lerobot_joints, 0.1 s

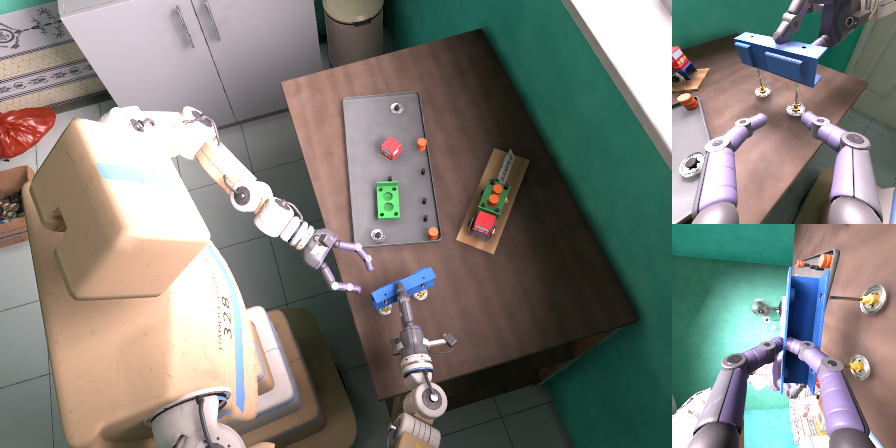R joints 61 35 -120 78 35 31 -112, 425 -60 115, 24 97 -10, 0 -10 -100, 0, tips 0 -6 145, 0 7 146. L joints 24 35 -75 111 6 -26 126, 368 17 66, 56 -71 -43, -78 -62 0, 40, tips 0 29 146, 0 -28 147. Torso joints 538. Base. Camera 222 -399 1257, 11 42 -90, 93 -37 -6
{"right_j1.pos": 61.0, "right_j2.pos": 35.4, "right_j3.pos": -119.9, "right_j4.pos": 77.8, "right_j5.pos": 35.4, "right_j6.pos": 30.8, "right_j7.pos": -112.3, "right_grip.pos": 0, "right_thumb_x.pos": 0.0, "right_thumb_y.pos": -6.0, "right_thumb_z.pos": 145.4, "right_index_x.pos": 0.0, "right_index_y.pos": 6.8, "right_index_z.pos": 145.9, "left_j1.pos": 24.0, "left_j2.pos": 35.4, "left_j3.pos": -75.2, "left_j4.pos": 110.7, "left_j5.pos": 6.2, "left_j6.pos": -26.0, "left_j7.pos": 125.9, "left_grip.pos": 32, "left_thumb_x.pos": 0.0, "left_thumb_y.pos": 28.7, "left_thumb_z.pos": 146.0, "left_index_x.pos": 0.0, "left_index_y.pos": -27.8, "left_index_z.pos": 146.8, "t1.pos": 537.8, "forward.pos": 0.0, "left.pos": 0.0, "turn_left.pos": 0.0}

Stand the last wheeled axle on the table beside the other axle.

{"right_j1.pos": 58.8, "right_j2.pos": 34.0, "right_j3.pos": -118.3, "right_j4.pos": 76.0, "right_j5.pos": 36.8, "right_j6.pos": 31.3, "right_j7.pos": -111.9, "right_grip.pos": 0, "right_thumb_x.pos": 0.0, "right_thumb_y.pos": 14.2, "right_thumb_z.pos": 134.3, "right_index_x.pos": 0.0, "right_index_y.pos": -26.1, "right_index_z.pos": 123.0, "left_j1.pos": 23.7, "left_j2.pos": 36.9, "left_j3.pos": -75.1, "left_j4.pos": 110.0, "left_j5.pos": 6.2, "left_j6.pos": -21.9, "left_j7.pos": 125.5, "left_grip.pos": 32, "left_thumb_x.pos": 0.0, "left_thumb_y.pos": 28.8, "left_thumb_z.pos": 145.9, "left_index_x.pos": 0.0, "left_index_y.pos": -27.6, "left_index_z.pos": 146.8, "t1.pos": 537.8, "forward.pos": 0.0, "left.pos": 0.0, "turn_left.pos": 0.0}
